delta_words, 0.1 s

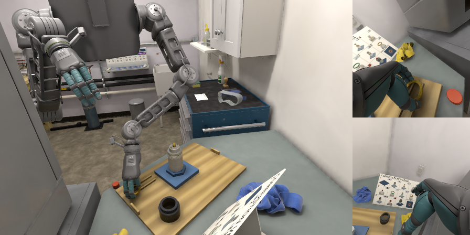R -238 157 516, 33 94 1, 43 -14 -89, 96, tips 15 -12 123, 21 106 124, 4 106 125, -13 107 122. L -210 557 565, 0 100 0, -8 0 100, 53, tips 15 -13 124, 24 -81 125, 6 -80 125, -10 -40 60. Base. Camera 589, -3 43 90, 100 7 0

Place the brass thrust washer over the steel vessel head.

Rt500500500i500500500r500500500 L right 0 close 15t501491499i500504500m500505499r500500498 B500500500
